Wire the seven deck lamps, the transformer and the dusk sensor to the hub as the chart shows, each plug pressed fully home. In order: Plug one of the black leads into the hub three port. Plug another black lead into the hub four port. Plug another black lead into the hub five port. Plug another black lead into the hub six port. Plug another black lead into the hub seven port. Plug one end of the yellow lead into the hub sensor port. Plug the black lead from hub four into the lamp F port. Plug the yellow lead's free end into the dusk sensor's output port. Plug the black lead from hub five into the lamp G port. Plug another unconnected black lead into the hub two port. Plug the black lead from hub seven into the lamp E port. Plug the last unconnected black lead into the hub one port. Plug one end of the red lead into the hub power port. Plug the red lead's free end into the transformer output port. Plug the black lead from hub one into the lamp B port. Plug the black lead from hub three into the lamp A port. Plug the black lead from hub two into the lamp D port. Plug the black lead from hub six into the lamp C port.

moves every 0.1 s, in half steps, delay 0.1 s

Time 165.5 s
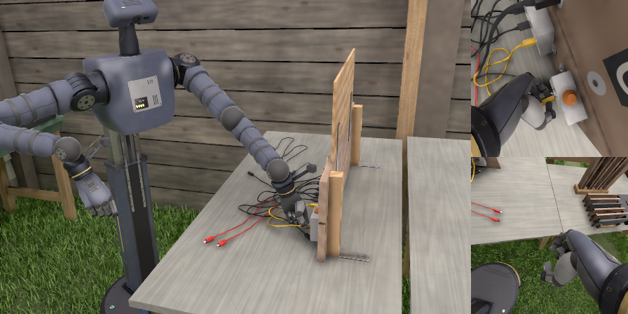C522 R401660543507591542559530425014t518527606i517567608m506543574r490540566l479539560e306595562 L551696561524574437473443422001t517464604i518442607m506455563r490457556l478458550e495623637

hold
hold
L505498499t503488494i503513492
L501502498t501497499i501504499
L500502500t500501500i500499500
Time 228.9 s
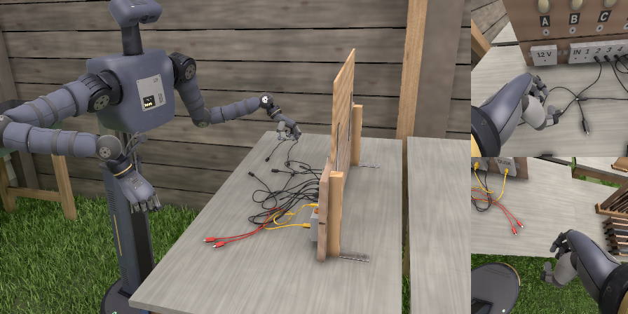C522 R428660547497591542573530439014t518527606i517567608m506543574r490540566l479539560e332595546 L555680725494586449400497506014t517473606i517433608m506456574r490460566l479461560e456655751

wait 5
L498500499
hold
hold
L501518505
L501540510
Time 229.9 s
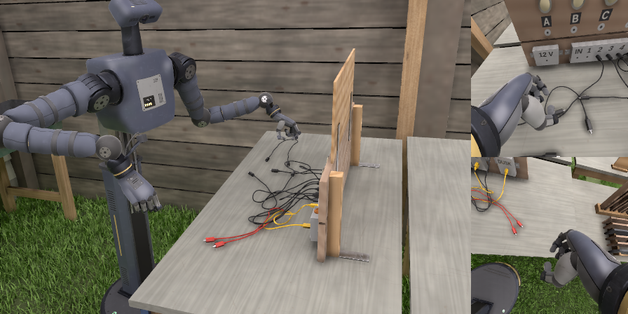C522 R428660547497591542573530439014t518527606i517567608m506543574r490540566l479539560e332595546 L554680726495586450400498506014t517473606i517433608m506456574r490460566l479461560e455655752

L500566507501500498500
L500582500
L500574493
L501552491
L499526495
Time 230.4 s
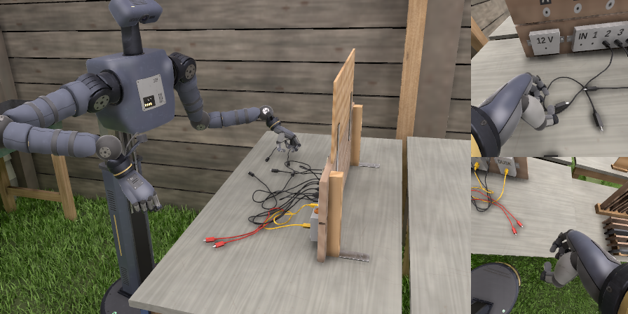C522 R428660547497591542573530439014t518527606i517567608m506543574r490540566l479539560e332595546 L555697727495587450400498506014t517473606i517433608m506456574r490460566l479461560e454658747

L498508499
hold
hold
L499516486500502500500
L499534471
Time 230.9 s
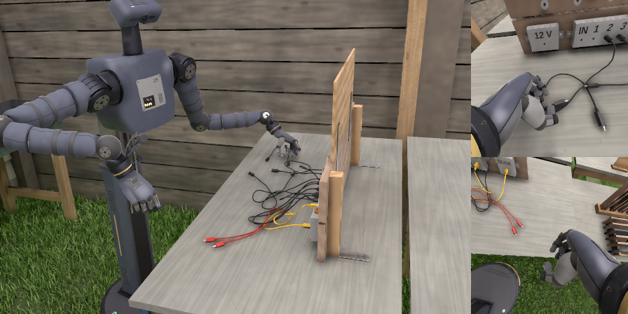C522 R428660547497591542573530439014t518527606i517567608m506543574r490540566l479539560e332595546 L555700726496587450400499506014t517473606i517433608m506456574r490460566l479461560e454658746

L498538476
L498532487
L500524496
L500518500
L500514500t500500501
